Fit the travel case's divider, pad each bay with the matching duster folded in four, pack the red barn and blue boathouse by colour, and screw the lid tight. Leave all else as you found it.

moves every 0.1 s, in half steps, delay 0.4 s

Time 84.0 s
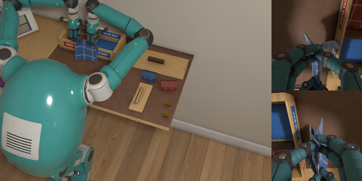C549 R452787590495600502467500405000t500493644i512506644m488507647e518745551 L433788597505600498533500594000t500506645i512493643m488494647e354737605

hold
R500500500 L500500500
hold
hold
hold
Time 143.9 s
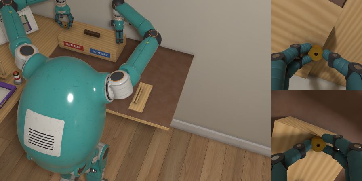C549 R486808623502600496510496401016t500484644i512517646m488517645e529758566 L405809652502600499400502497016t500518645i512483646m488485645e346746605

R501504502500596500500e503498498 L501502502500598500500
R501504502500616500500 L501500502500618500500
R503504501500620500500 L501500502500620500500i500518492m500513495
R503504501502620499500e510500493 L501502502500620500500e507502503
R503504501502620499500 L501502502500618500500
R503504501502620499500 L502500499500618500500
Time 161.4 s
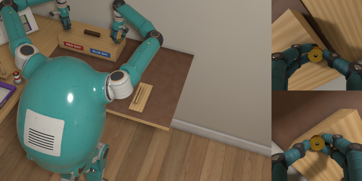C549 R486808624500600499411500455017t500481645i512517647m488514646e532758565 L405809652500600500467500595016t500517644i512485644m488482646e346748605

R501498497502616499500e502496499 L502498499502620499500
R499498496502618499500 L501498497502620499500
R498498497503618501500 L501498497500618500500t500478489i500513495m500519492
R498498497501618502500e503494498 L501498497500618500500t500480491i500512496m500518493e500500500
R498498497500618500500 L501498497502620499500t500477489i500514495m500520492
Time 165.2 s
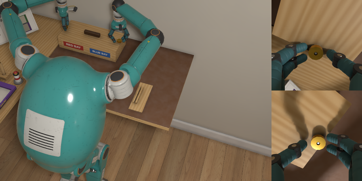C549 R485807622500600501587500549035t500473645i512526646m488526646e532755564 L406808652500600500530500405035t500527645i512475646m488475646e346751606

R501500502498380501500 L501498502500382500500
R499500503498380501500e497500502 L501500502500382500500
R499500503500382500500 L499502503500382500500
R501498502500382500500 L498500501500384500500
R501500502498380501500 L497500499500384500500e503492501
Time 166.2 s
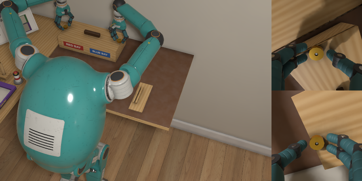C549 R486807623499600500409500541035t500473645i512526646m488526646e532758564 L405808652500600500561500579035t500527645i512475646m488475646e346748605

R498500501500380500500 L499498498500382500500
R497500499500382500500 L499498498500382500500
R499502498500382500500e502498499 L499502498500384500500
R497504499500380500500 L501504497500382500500
R499506498500388500500 L501506497500390500500
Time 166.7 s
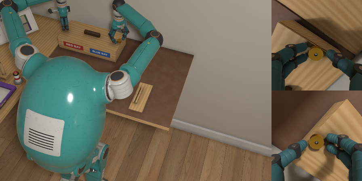C549 R485807624500600500422500437035t500473645i512526646m488526646e531758565 L405808652500600500459500591035t500527645i512475646m488475646e346746605

R498506497499430498500 L500506500500432500500
R500502500500474500500 L500502500499474498500
R498500501500496500500
L500502500500500500500
R500500500t500504500i500497500m500496500 Lt500496500i500503500m500503500
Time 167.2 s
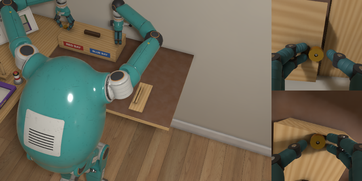C549 R485809623500600500514500401035t500473645i512526646m488526646e531759565 L405809652500600500401500512035t500527645i512475646m488475646e346746605

Rt500511500i500489500m500489500 Lt500489500i500510500m500511500
Rt500505500i500495500m500496500 Lt500494498i500505499m500504499
Rt500511496i500492498m500492498 Lt500484494i500513496m500513496
Rt500519491i500485494m500486494 Lt500476488i500518493m500518493
Rt500526486i500479491m500480491 Lt500475488i500518493m500520492
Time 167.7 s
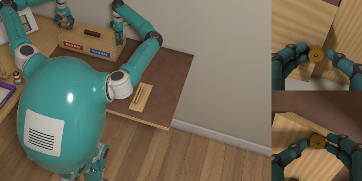C549 R485808623500600500519500402031t500476645i512524646m488524646e531759565 L405809652500600500400500507031t500525645i512476646m488476646e346746605

Rt500524488i500479492m500485494 L501498502t500475488i500518493m500521492
Rt500520491i500481493m500489496
Rt500516493i500483494m500492497
Rm500491497
Rt500517493
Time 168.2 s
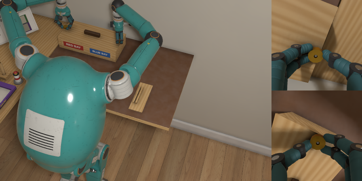C549 R485809623500600500519500402016t500483644i512519646m488514644e531759565 L405810652500600500400500507016t500517644i512485645m488482645e346746605

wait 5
R500498500500508500500 L501498502500508500500
R503498501500548500500 L499498503500544500500
R503498501500590500500t500516493i500484495e500494500 L501498504500582500500e503498501
R503498501500610500500 L501498504500602500500
R503498501502614499500t500519492i500483494m500489496 L502498503502608499500
R503500501502616499500t500521490i500481493m500488495e500494500 L501498502502608499500t500478490i500516494m500519493
R502500499500616500500t500523488i500479491m500486494 L503498501501606502500i500516493m500520492
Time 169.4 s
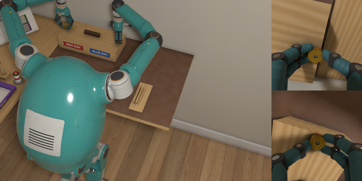C549 R485809624500600500485500401016t500483644i512519646m488513645e531759565 L405810652500600500407500537016t500517644i512485645m488482645e346746605

R501498497501616502500t500518492i500483494m500491496 L503498501501606502500i500515494m500519493
R501498497500616500500t500516493i500485495m500492497 L503498501500606500500t500482493i500512496m500515495e503498501
R499498496500616500500t500519492i500483494m500491496e502494499 L502500499500606500500t500479491i500514495m500517494
R498500497502614499500t500521490i500481493m500489495 L503500498500606500500t500482492i500512495m500515494
R498500497502614499500t500522489i500481492m500488495 L503500498500606500500t500479490i500514493m500518493
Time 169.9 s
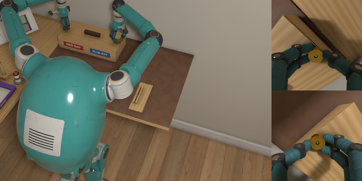C549 R486809624500600500406500466015t500483644i512519646m488513644e531759565 L405810653500600500479500598016t500518644i512485645m488483645e346748605

R498500497501616502500e503498498 L502500496500606500500t500477489i500516493m500519492
R495500496501616502500i500482493 L502500496500608500500t500476488i500517492m500520492
R493498497502616499500 L502500496500608500500
R493498497502616499500e497494502 L501500494500606500500
R492500498501614502500 L501500494500606500500
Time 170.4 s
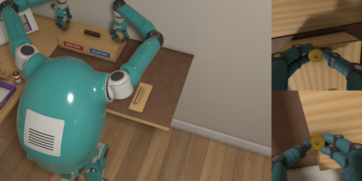C549 R487809623500600500425500566015t500483645i512518646m488513644e532758564 L405810653500600500569500572016t500518644i512486645m488483645e346749606

R493500500501614502500 L501500494498606501500
R491500501503616501500e498494501 L501500494498606501500e501498502
R491500501502616499500e497490499 L499500496499608498500
R492500503503616501500e497494502 L499500496499608498500
R492500503503616501500e497496502 L498500497500606500500
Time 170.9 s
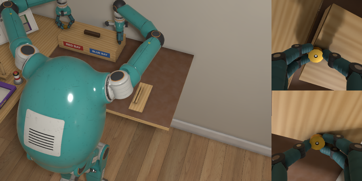C549 R487809622500600499521501598015t500483644i512518646m488513644e533757564 L406810653500600500598500482016t500517644i512485645m488482646e346751606

R495500503500608500500e495498503 L498500497500600500500t500477489m500522491
R496500505500568500500 L497500499500564500500
R498500504500526500500t500520491m500492497 Lm500519492
R499500506501506502500 L504500502500506500500
hold
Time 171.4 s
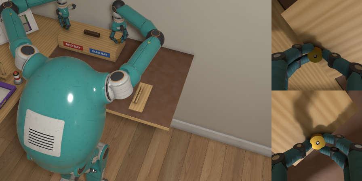C549 R485809622500600500595500531014t500484644i512519646m488511644e532756564 L405810652500600500542500409015t500517644i512485645m488484646e346751606

hold
L503500501500524500500
Rt500519491 L503500501500544500500
L504500499500534500500
Rt500518492 L504500499i500520491m500517492
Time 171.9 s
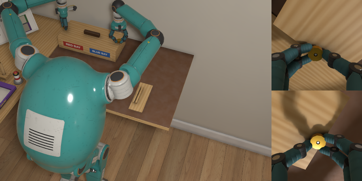C549 R485809622500600500598500520014t500484644i512519646m488511644e532756564 L405810652500600500532500405015t500517644i512484645m488485645e346751606

L504500499499504498500
hold
Rm500492497
L504500499500506500500
L504500499500526500500
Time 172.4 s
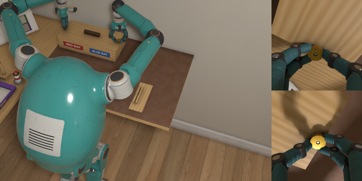C549 R485809622500600500598500520014t500484644i512519646m488511644e532756564 L405810652500600500512500401015t500517644i512484645m488485645e345751606

L504500499500542500500
L504500499500532500500
L504500499499516498500
L506500498499506498500
hold
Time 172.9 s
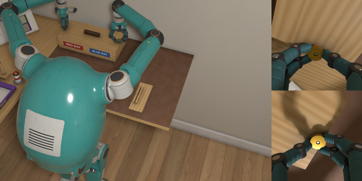C549 R485809622500600500598500520014t500484644i512519646m488511644e532756564 L405810652499600500497500400015t500517644i512483645m488485645e345752606

L506500498500506500500
L506500498500526500500
L504500499500544500500
L506500498499534498500i500522490
L506500498
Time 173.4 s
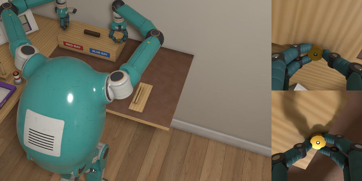C549 R485809622500600500598500520014t500484644i512519646m488511644e532756564 L405810652500600500491500400016t500517644i512483645m488485645e345752606

hold
L506500498500504500500
L506500498500508500500
L506500498500528500500
L506500498499544498500
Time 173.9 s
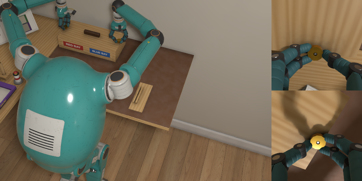C549 R485809622500600500598500520014t500484644i512519646m488511644e532756564 L405810652500600500472500404016t500517644i512483645m488485645e345752606

L508500497499534498500
Lt500477489i500526489m500514494
L511500495500506500500
hold
Rt500513495i500485495m500494498 Lt500478490m500511495
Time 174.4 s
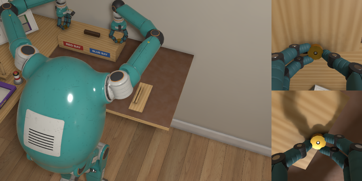C549 R485809622500600500598500520014t500484644i512519646m488511644e532756564 L404810652500600500453500412014t500516644i512482645m488488644e345753606

Rt500504498i500495498m500498499
Rt500499500i500501500m500501500
Rt500498500i500502500m500502500
Rt500497500i500503500m500503500 Lt500479491i500525490m500510496
Rt500496500i500504500m500504500
Rt500494500i500506500m500510501 Lt500480491
Rt500494501i500506500m500512502 L509500496i500524490m500509496
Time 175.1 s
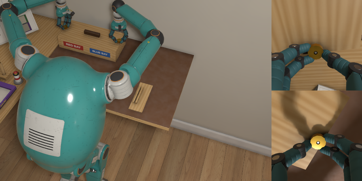C549 R485809622500600500598500519018t500482644i512521646m488513645e532756564 L404810652499600500451500413014t500516644i512482645m488489645e345753606

Ri500503500m500512502 Lt500481492
Ri500499500m500506501 Lt500482492i500523490m500508496
R502500499500494500500i500497500m500501500
R502496499500466500500t500498500m500498500 Lt500483493i500522491m500507497
R501494502500436500500
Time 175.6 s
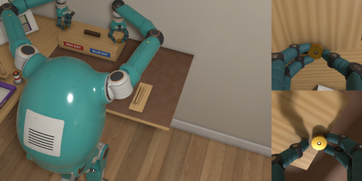C549 R485809623500600500598500519033t500475645i512528646m488524646e532756564 L404810652499600500451500413014t500516644i512482645m488489645e345753606

R501494502500422500500t500499500
R503500501500420500500
R503504501500420500500e500498500
R503506501500424500500
R503504501500452500500
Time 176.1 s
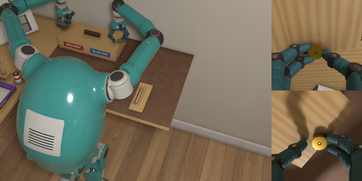C549 R485808623500600500587500549035t500473645i512525646m488526646e532756564 L404810652499600500451500413014t500517644i512482645m488489645e345753606

hold
hold
hold
hold
hold
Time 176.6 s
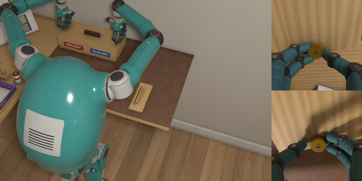C549 R485809623500600500546500589035t500473645i512525646m488526646e532757564 L404810652499600500451500413014t500517644i512482645m488489645e345753606

R502500499
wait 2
Rt500508500i500492500m500492500
Rt500502500i500498500m500498500
Rt500512496i500491497m500490497 Lt500484493m500506497
Rt500523491i500483494m500482494
Rt500528487i500478492m500478492
R502500499t500520491i500485495m500482494
Rt500521489i500485494m500480492 Lt500482493i500524490m500507497
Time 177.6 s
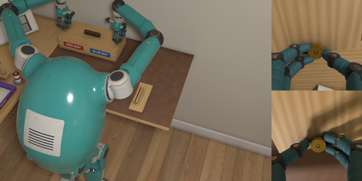C549 R485809623500600500546500589025t500479644i512520646m488521646e532757564 L404810652499600500451500413014t500517644i512482645m488489645e345753606

Rt500522489i500484494m500479492
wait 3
Lt500483493i500523490m500506497
hold
hold
Lt500484494m500505498
hold
R502500499500516500500
R502500499500548500500
R502500499500554500500t500520490i500486494m500481492
R501500497500532500500t500521490i500487495m500479492
Rt500522489m500478491
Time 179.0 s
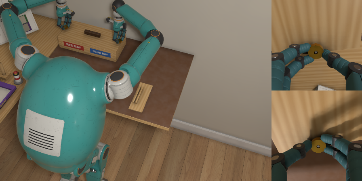C549 R485809623500600500547500588016t500484643i512515645m488519646e532757564 L405810652499600500451500413014t500517645i512482645m488489645e345753606

Rm500477490
hold
Rt500511495i500494498m500488496 Lt500492497i500512496m500502499
Rt500499500i500499500m500499500 Lt500501500i500501500m500499500
Rt500499500i500501500m500501500 Lt500502500i500499500m500498500
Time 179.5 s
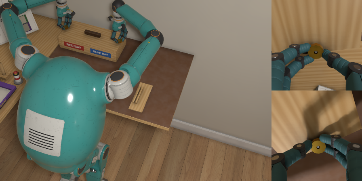C549 R485809623500600501569499572017t500483643i512514645m488521646e532757564 L405809652499600500451500413016t500517645i512481646m488488646e345753606

Rt500498500i500502500m500502500 Lt500503500i500498500m500497500
Rt500497500i500504500m500503500 Lt500504500i500497500m500496500
Rt500491501i500511501m500508500 Lt500509500i500492500m500487500
R500500500t500482502i500523501m500516500 Lt500519501i500481501m500475501
Rt500481502i500522501m500517500 Lt500526500i500478501m500469500
Ri500514501m500511500 Lt500519500i500480500m500483500
Rt500491500i500506500m500504500 L498502501t500506500i500485500
Rt500494500 Lt500498500i500490499m500501500
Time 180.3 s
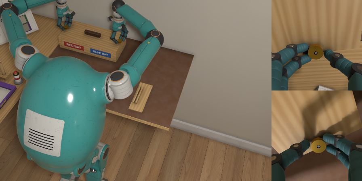C549 R486809623500600500570500571038t500473645i512526646m488530646e532757564 L406809652500600500450500413037t500528645i512472646m488475646e345753606

Rt500497500
Rt500501500 Li500498500
Lt500499500i500507501m500502501
Li500510501
Lm500502501
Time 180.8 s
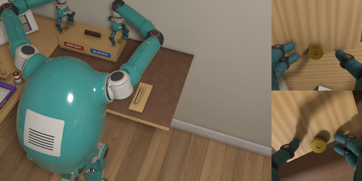C549 R485809623500600500570500572065t500457646i512540646m488540646e532757564 L406809652500600500450500413071t500542645i512450646m488458646e345753606

Li500505500m500502500
Li500503500
Lm500503500
Li500501500
hold
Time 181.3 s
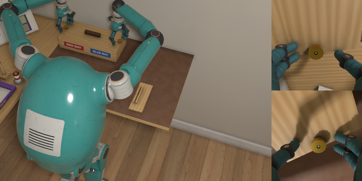C549 R485809623500600500570500572064t500459646i512540646m488540646e532757564 L406809652500600500451500413065t500542645i512459647m488459647e345753606

R500498500
R500488500 L500490500
R500468500 L500470500
R500454500 L499452498m500500499e502476496
R499448498 L499448496m500499500
R495446489 L497448488
R491448475e504468492 L492448477
R485452459e513470487 L485450459
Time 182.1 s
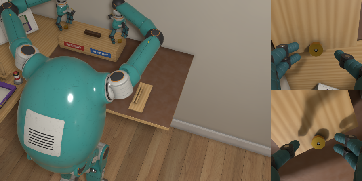C549 R485803623500600501570500572064t500459646i512540646m488540646e532754564 L405804652500600500451500413064t500542645i512460647m488462647e346750606

R480460444e518476483 L480458444
R477464436e519478482 L477464436e476482482
R476470434498500501500e518480483 L476470434e457490468
R476468434 L475472433e458486465
R474464436 L476466434
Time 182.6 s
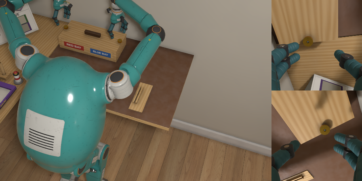C549 R483789614500600501570499572064t500459646i512540646m488540646e534747561 L402790643500600500451500413064t500542645i512460647m488460647e341744601

R480476448e507474486 L483474449
R492490477 L491490475
hold
hold
R500500500 L501500502
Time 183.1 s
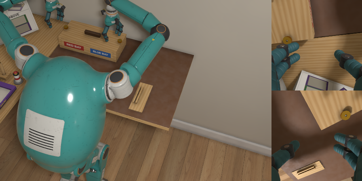C549 R476782597500600501570499572064t500459646i512540646m488540646e537740557 L396782626500600500451500413064t500542645i512460647m488460647e331741593

hold
hold
R498498501
hold
hold
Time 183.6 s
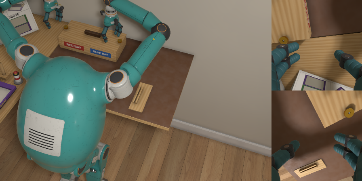C549 R476781597500600500570500572064t500459646i512540646m488540646e537740557 L396782626500600500451500413064t500542645i512460647m488460647e330741593

hold
hold
hold
hold
hold
hold
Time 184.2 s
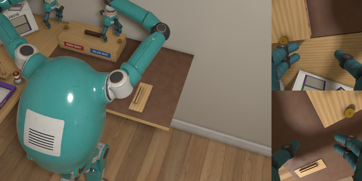C549 R476781597500600500570500572064t500459646i512540646m488540646e537740557 L396782626500600500451500413064t500542645i512460647m488460647e330741593

hold
hold
hold
hold
hold
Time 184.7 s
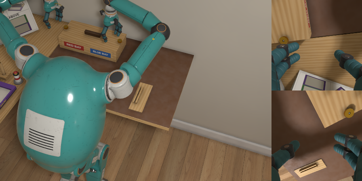C549 R476781597500600500570500572064t500459646i512540646m488540646e537740557 L396782626500600500451500413064t500542645i512460647m488460647e330741593

done
